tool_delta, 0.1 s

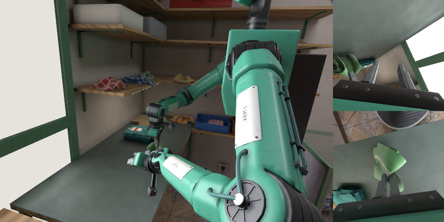R -27 458 919, 7 97 23, -28 24 -93, 7. L -102 421 657, -56 48 68, -81 -50 -32, 46. Base. Camera 1387, 1 28 96, 100 -5 0

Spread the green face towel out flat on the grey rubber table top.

R501526506504500500499 L500500500 B500500500
